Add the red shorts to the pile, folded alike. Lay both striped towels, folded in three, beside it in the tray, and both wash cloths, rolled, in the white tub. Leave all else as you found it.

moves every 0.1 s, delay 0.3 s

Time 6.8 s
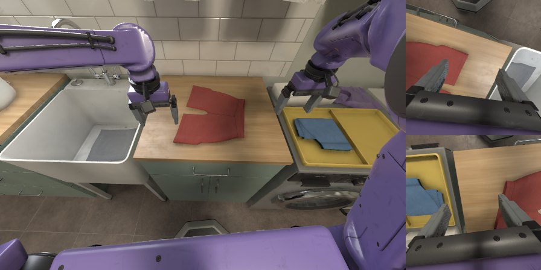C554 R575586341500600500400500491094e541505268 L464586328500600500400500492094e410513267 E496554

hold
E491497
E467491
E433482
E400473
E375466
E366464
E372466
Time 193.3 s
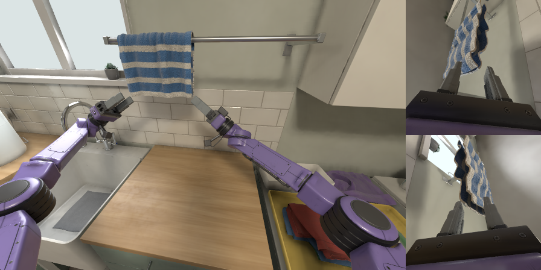C530 R491536381426443535486463408040e578576292 L424537392583447518514550585046e397572301 E510530

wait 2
R498498500
R496496501
R492493501
R489492502
R487491502
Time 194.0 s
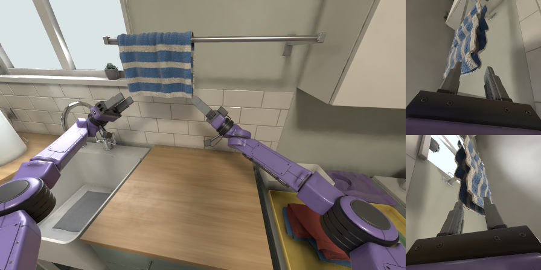C530 R490535381426443535486463408040e577576292 L424537392583447518514550585046e397572300 E510530

R486490502
R486489502
R487489502
R489491502
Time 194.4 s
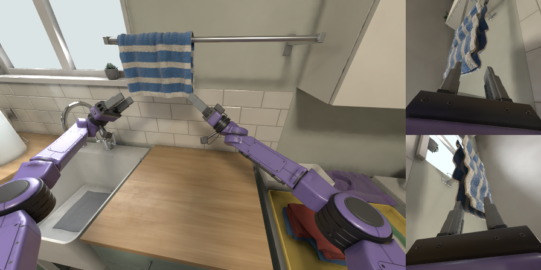C530 R486533382426443535486463408040e573574293 L424537392583447518514550585046e397572300 E510530

R491493501
hold
hold
hold
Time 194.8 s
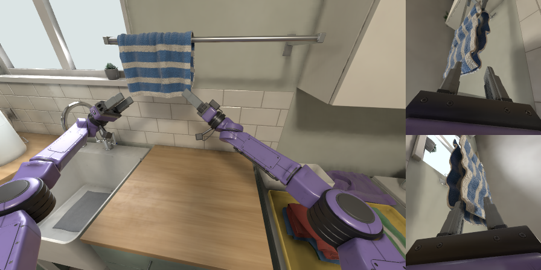C530 R482529382426443535486463408040e569572293 L424537392583447518514550585046e397572301 E510530

hold
R500500500
hold
hold
hold
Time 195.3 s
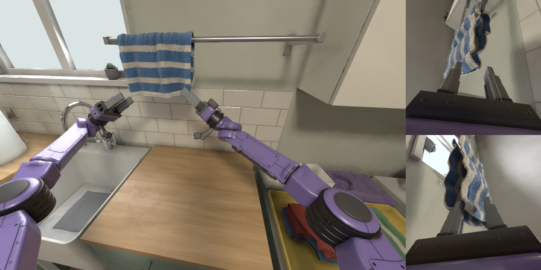C530 R482529382426443535486463408040e568571293 L424537392583447518514550585046e397572301 E510530

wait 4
R500500500500500500482
hold
hold
hold
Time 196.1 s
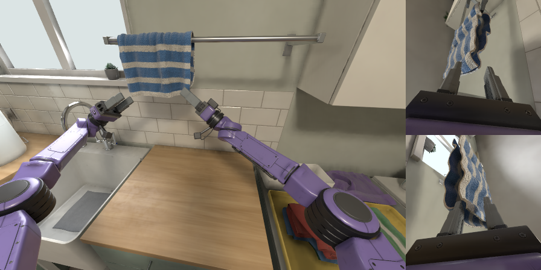C530 R482529382426443535486463408023e568571293 L424537392583447518514550585046e397572301 E510530

R500499500500500500478
hold
hold
hold
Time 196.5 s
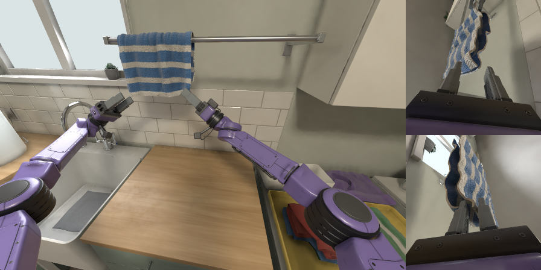C530 R481529382426443535486462408003e568571293 L424537392583447518514550585046e397572301 E510530

hold
hold
hold
R500500496499500500500
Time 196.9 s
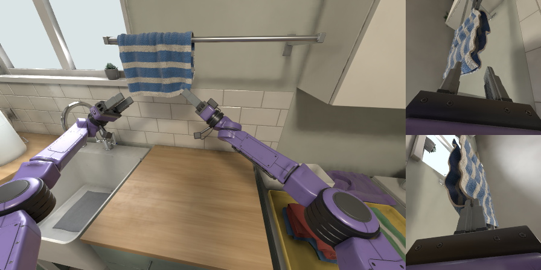C530 R481529383426443535486462408003e568571293 L424537392583447518514550585046e397572300 E510530

R499499491498500500500
R499498485496500500500e520509497
R499496480495500501500
R498496477495500501500
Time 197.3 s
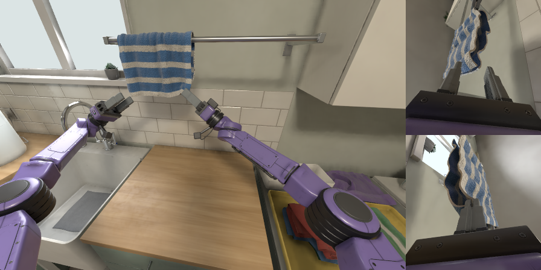C530 R481529381426443536486461409003e569571293 L424537392583447518514550585046e397572300 E510530

R497495476495500501500
R497496476495500501500
R497496477494500501500
R497497479495500501500
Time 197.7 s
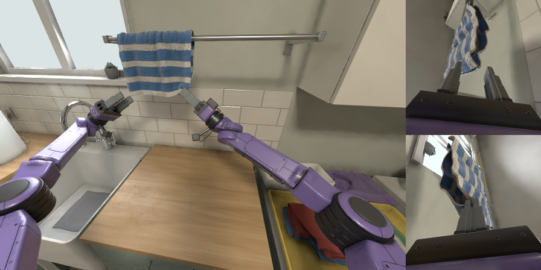C530 R480527374427445540486456412003e576575292 L424536392583447518514550585046e397571301 E510530

R498498484496499501500
R499499490
R500499495
hold
